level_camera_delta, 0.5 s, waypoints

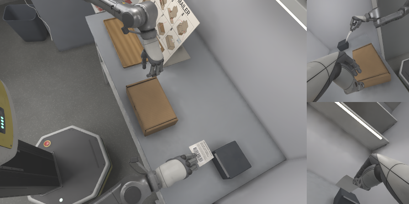R 203 648 92, 77 54 35, 51 -84 18, 0, tips 18 45 134, 18 55 135, 7 48 67, -11 47 60. L 40 680 467, -14 99 -5, -59 -4 81, 27, tips 15 -29 134, 25 -72 136, 6 -72 135, -11 -73 131. Base. Camera 1622, 9 90 42, 100 -10 0

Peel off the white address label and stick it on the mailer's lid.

R435485600508501499501t501509497i501491496m500500500r500499500 L500500500500500500501t500500499i500500500m500500500r500500500 B500499500
